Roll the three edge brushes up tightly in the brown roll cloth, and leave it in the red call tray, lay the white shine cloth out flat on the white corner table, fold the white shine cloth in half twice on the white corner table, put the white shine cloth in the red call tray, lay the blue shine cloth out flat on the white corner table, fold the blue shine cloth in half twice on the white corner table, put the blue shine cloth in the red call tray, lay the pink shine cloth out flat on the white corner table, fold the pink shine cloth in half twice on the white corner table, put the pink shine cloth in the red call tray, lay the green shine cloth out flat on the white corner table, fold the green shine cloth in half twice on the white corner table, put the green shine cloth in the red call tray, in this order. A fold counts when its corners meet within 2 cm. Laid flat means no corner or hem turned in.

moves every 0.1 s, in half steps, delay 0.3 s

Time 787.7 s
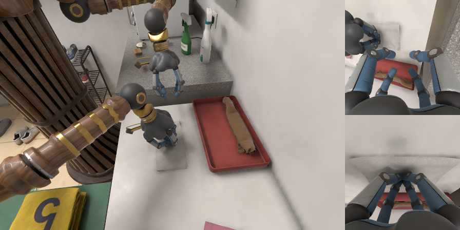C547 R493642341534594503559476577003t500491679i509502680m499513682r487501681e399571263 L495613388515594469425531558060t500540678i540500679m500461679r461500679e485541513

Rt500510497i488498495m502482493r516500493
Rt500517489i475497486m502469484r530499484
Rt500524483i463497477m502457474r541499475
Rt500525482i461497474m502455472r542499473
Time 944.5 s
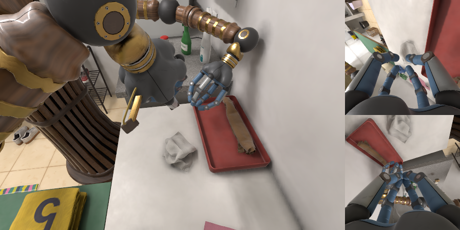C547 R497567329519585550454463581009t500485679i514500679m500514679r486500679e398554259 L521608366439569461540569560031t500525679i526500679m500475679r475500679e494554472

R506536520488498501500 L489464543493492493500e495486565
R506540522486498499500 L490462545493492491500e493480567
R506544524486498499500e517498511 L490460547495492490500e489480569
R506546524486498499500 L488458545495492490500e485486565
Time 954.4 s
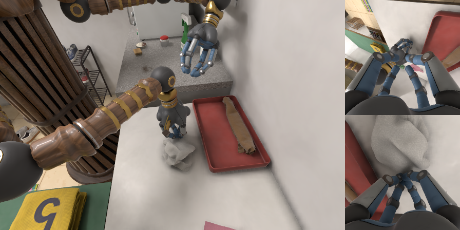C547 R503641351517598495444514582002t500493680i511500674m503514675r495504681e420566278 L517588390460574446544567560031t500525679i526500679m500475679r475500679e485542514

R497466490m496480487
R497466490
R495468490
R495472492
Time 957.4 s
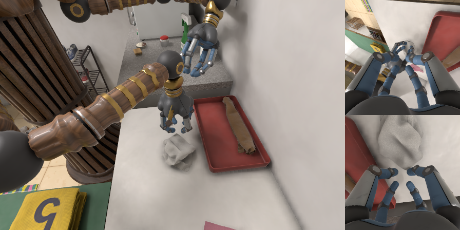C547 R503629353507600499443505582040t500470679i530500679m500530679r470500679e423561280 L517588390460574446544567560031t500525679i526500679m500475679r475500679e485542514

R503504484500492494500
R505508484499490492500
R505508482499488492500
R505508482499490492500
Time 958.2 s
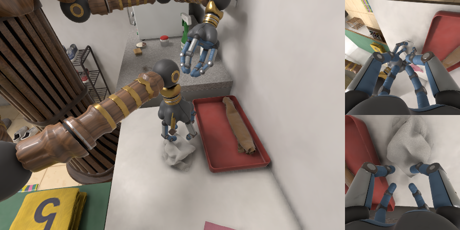C547 R506633346517599500434512574062t500459679i541500679m500541679r460500679e418563275 L517588390460574446544567560031t500525679i526500679m500475679r475500679e485542514

R502508494500496496500
R500508498
R498508502
R496508502e504500504
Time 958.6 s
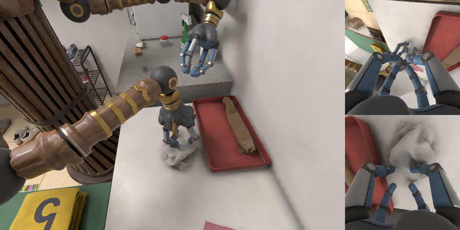C547 R507635344520598500431514571062t500459679i541500679m500541679r460500679e416565273 L517588390460574446544567560031t500525679i526500679m500475679r475500679e485542514

R496508504
R498508504
R498508504
R498506506
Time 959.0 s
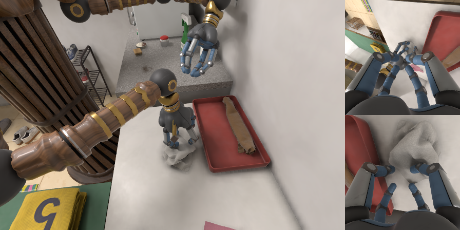C547 R507637344521598500431515571062t500459679i541500679m500541679r460500679e416565274 L517588390460574446544567560031t500525679i526500679m500475679r475500679e485542514

R499506508
R497506508
R497504508
R498504506
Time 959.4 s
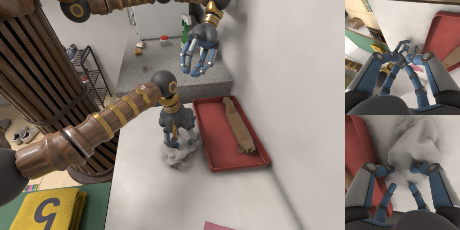C547 R507639346521598500431515571062t500459679i541500679m500541679r460500679e416566275 L517588390460574446544567560031t500525679i526500679m500475679r475500679e485542514

R498504504
R498506502
R498506502
R498504500
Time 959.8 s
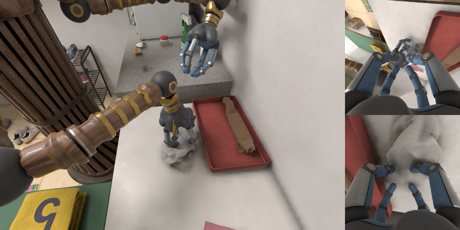C547 R507641347521598500431515571062t500459679i541500679m500541679r460500679e417567275 L517588390460574446544567560031t500525679i526500679m500475679r475500679e485542514

R498506500i500500501
hold
Rm500501501
Ri502501502
hold
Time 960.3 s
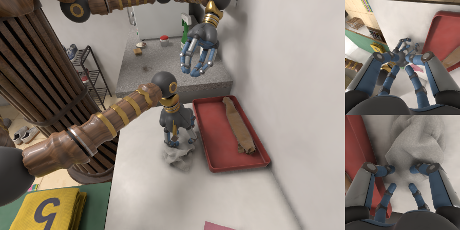C547 R507642348520598500431515571061t500459679i539499678m500540678r460500679e417567276 L517588390460574446544567560031t500525679i526500679m500475679r475500679e485542514

Rt500502500i501501501m500499501r501500500
R496506498t500504499i496501499m500495499r506500498
R496508498502498498500t500508497i490501496m500489496r513500495
R496510496t500513495i482501493m500482493r520500492
R496508496t500514494i480501492m500480491r521500491
R494504496t500512495i484500493m500483492r517500492
R494500496i490500496m500490496r510500496
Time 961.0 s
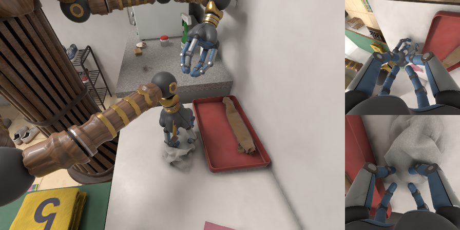C547 R507642348521598500431514570048t500465677i532500676m500532676r468500676e417568275 L517588390460574446544567560031t500525679i526500679m500475679r475500679e485542514

Rt500503501i498500501m500498501r502500501
R496498498t500500502i502500503m500502503r498500503
R494500496t500499502i503500503m501503503r497500503
Rt500499502i503500503m501503503r497500503
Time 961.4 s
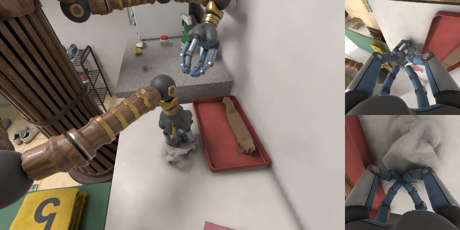C547 R506643347521598501431514571016t500479671i514500669m499514669r487500668e416569275 L517588390460574446544567560031t500525679i526500679m500475679r475500679e485542514

R496498496t500498502i503500503m500504503r496500503
R496498496t500499501i502500502m500502502r498500502
R496500496t500501501i500500501m500500501r501500501
R496500496t500503499i498500499m500497499r503500499
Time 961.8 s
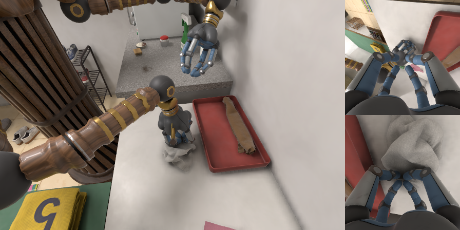C547 R506644346521598501431515570020t500478674i517500672m500517672r484500672e415569274 L517588390460574446544567560031t500525679i526500679m500475679r475500679e485542514

R494500496t500506498i494500498m500493497r507500497
R494500496t500507497i492500497m500491496r509500496
Rt500506498i492500497m500492496r509500496
R496498496t500506497i491501495m501490495r509500495
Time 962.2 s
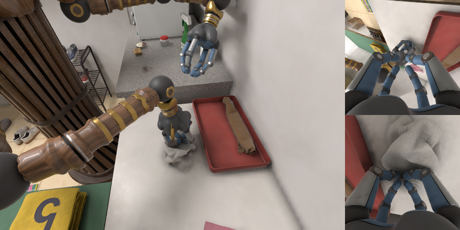C547 R505644346521598501431515570018t500479675i516500672m500517673r484500673e414569273 L517588390460574446544567560031t500525679i526500679m500475679r475500679e485542514

Rt500505498r509500495
R496500496t500506497i490502494m501489494r511500494
R496500496t500507496i488502493m501488493r512500493
Rt500508496i487502492m501487492r513500492
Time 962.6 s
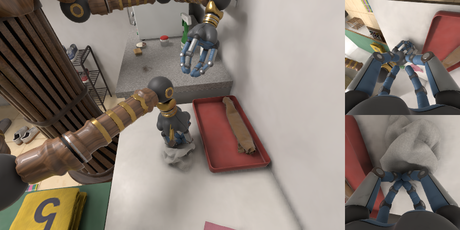C547 R505644345521598501431515571008t500485673i511498671m499512671r489500671e414569273 L517588390460574446544567560031t500525679i526500679m500475679r475500679e485542514

R496498498m501487492
R494500498r513500492
R494500496t500508496i487503492m501486492r514500492
hold
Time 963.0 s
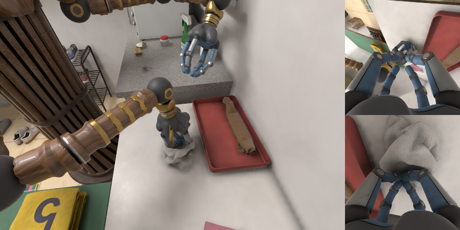C547 R504644344521598501431514570005t500486673i510497671m499511671r490500671e413569272 L517588390460574446544567560031t500525679i526500679m500475679r475500679e485542514

R496498496
R496500496t500509495i486503491m501485491r515500491
R494500496
R494500496
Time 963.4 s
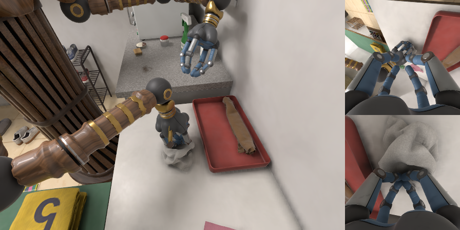C547 R504644344521598501431515570005t500487673i510497672m499511672r490500672e412569272 L517588390460574446544567560031t500525679i526500679m500475679r475500679e485542514

R494500496i485503491r516500490
R496500496m501484490
R496498496t500510494
R496496496
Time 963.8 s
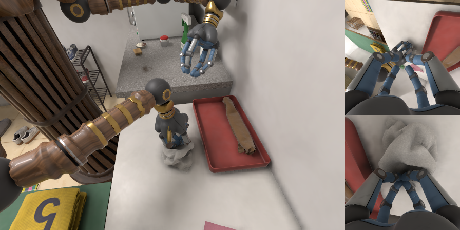C547 R503644343521598501431515570005t500487674i510497672m499511672r490500672e412569271 L517588390460574446544567560031t500525679i526500679m500475679r475500679e485542514

R498496498
R498494500i484502490
R498492500
R498492500
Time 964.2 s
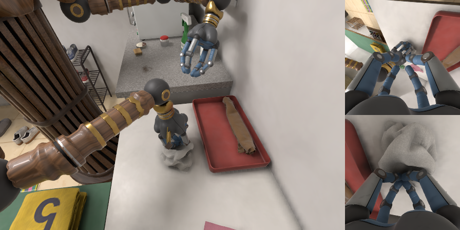C547 R502644343521598501431514570004t500487674i510498672m499511673r490500673e411569271 L517588390460574446544567560031t500525679i526500679m500475679r475500679e485542514

Rr517500489
hold
hold
Rt500510494m501483489
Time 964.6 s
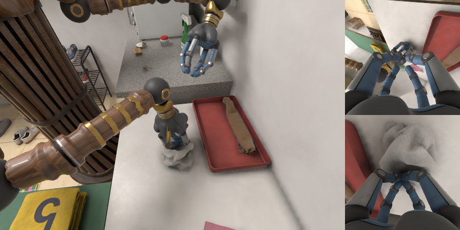C547 R502642343521598501431515570004t500487674i510498673m499511673r490500673e411569271 L517588390460574446544567560031t500525679i526500679m500475679r475500679e485542514

R498498500
R498494500
R498492500
R498490500
R498490500
R498488500
R498484498e504486500
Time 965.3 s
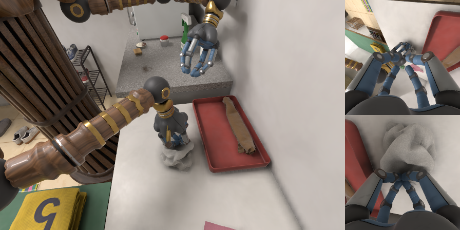C547 R502642343521598501431515570004t500487674i510498673m499511673r490500673e411568271 L517588390460574446544567560031t500525679i526500679m500475679r475500679e485542514

R498478496
R496472494
R495468492
R497466492
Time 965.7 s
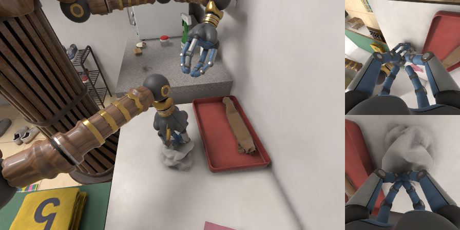C547 R502639342521598501431515571004t500487674i510498673m499511673r490500673e411565270 L517588390460574446544567560031t500525679i526500679m500475679r475500679e485542514

R497466492
R497470492
R497474492
R498484494
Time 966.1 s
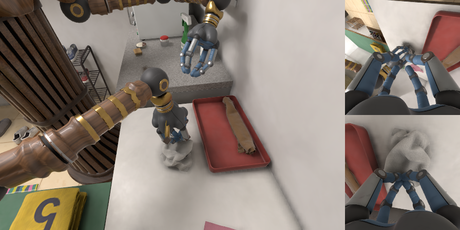C547 R502632341521598501431515570004t500487674i510498673m499511673r490500673e411562269 L517588390460574446544567560031t500525679i526500679m500475679r475500679e485542514

hold
R498498500
hold
hold
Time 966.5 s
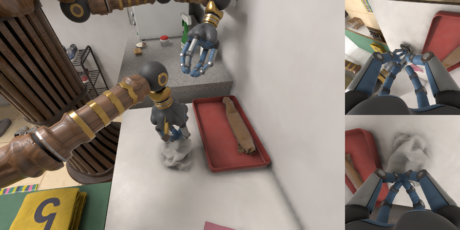C547 R502628340521598501431514570004t500487674i510498673m499511673r490500673e410560268 L517588390460574446544567560031t500525679i526500679m500475679r475500679e485542514

R498488498502500500500
R498478496504502500500
R498470494508502501500
R498464494508500501500
R498458494510500501500e493486493
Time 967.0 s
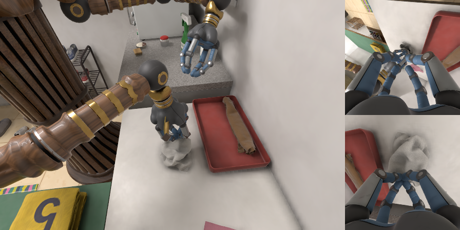C547 R502625339521598502431514571004t500487674i510498673m499511673r490500673e410560268 L517588390460574446544567560031t500525679i526500679m500475679r475500679e485542514

R500454494512500501500
R499450492512500501500
R499448492512500501500
R498450494512500501500
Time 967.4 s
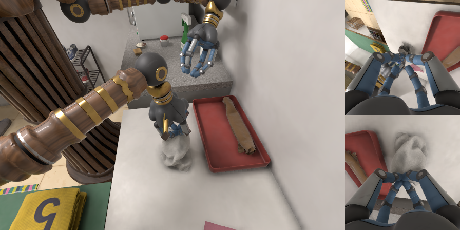C547 R502617338520598509431507572004t500487674i510498673m499511673r490500673e407557265 L517588390460574446544567560031t500525679i526500679m500475679r475500679e485542514

R500450494512500501500m501483489
R500452494510500501500e496488496
R498454494510500501500e496488496
R498460494510502501500r517500489e498494498
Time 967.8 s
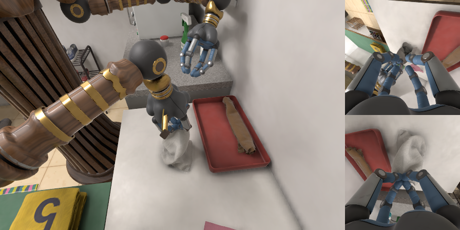C547 R502606337519596518431500572004t500487674i510497673m499511673r490500673e405556264 L517588390460574446544567560031t500525679i526500679m500475679r475500679e485542514

R500466494508502501500
R500472496506500502500
R498480498504500500500
R498490500
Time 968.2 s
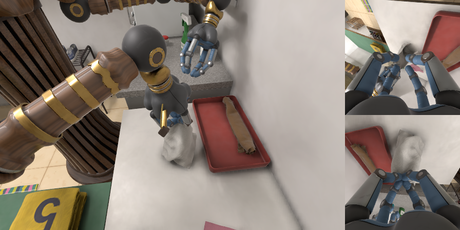C547 R502597336519595525432494573004t500487674i510497673m499511673r490500673e404553263 L517588390460574446544567560031t500525679i526500679m500475679r475500679e485542514

R498496500502500500500t500510494i483503489
Rm501483489
hold
Rt500496504i510502505m501510505r494501506
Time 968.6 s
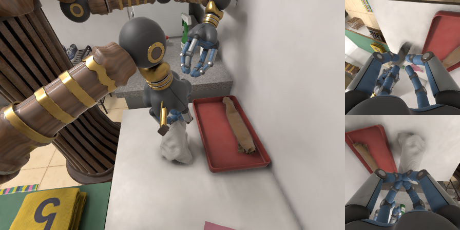C547 R502594336519595527432493573004t500488674i510498674m499511673r492499672e404553263 L517588390460574446544567560031t500525679i526500679m500475679r475500679e485542514

hold
Rt500498503r495501505
Rt500502501m500505502r501500502
Rt500504501r503500501
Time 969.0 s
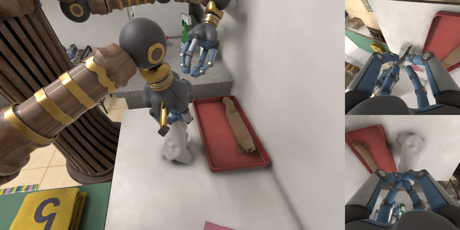C547 R502594336518594527432492573013t500484677i516499677m500516676r488500677e403553262 L517588390460574446544567560031t500525679i526500679m500475679r475500679e485542514

Rt500504500r505500500
Rt500505500m500501501r505500500
Rt500505500r506500500
Rt500505499r505500499
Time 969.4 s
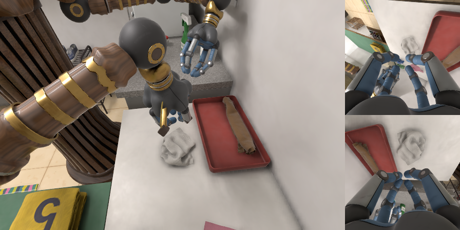C547 R502594336518594527432493573015t500487679i520500678m500521678r488500679e403553262 L517588390460574446544567560031t500525679i526500679m500475679r475500679e485542514

Rt500504498i497500499m500496499r507499497
Rt500505497i495500498m500494497r508498495
R498500500500502500500t500501499i498500499m500497499r505498497
R498504502500508500500t500486501i512500501m500512501r487498500
